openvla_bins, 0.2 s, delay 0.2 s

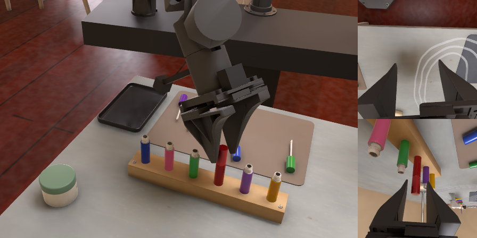R 63 48 582, 34 94 6, 81 -33 48, 34. L 428 -16 666, 0 81 59, 97 14 -19, 75. Camera 471, 4 -80 -60

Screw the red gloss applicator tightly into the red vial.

127 129 132 131 100 107 117 128 128 128 128 128 128 255
